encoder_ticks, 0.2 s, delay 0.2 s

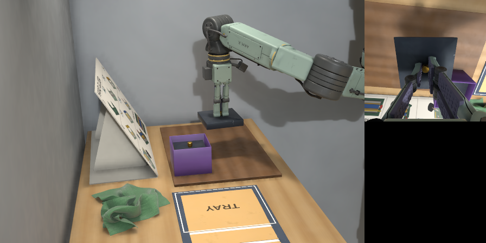R joints -51 105 75 100 72 102 116, 708 -15 144, -1 -1 -100, -19 98 -1, 12. Torso joints 583. Base. Camera 835 1383 620, -1 -94 -34, -100 2 -4
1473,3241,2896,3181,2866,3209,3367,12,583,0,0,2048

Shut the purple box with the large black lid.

1495,3235,2925,2983,2927,3235,3589,7,583,0,0,2048
